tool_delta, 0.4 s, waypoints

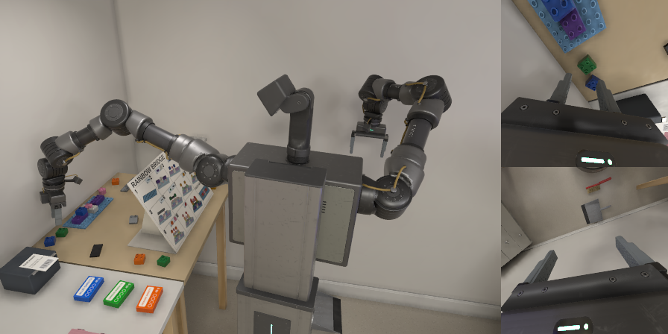R 488 585 1316, 0 100 0, -95 0 30, 110. L -703 756 1065, -13 99 -7, 62 3 -78, 47. Base. Camera 833, 1 45 89, 100 -1 0

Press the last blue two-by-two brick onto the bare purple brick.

R500500500 L462527529504493541500 B500500500
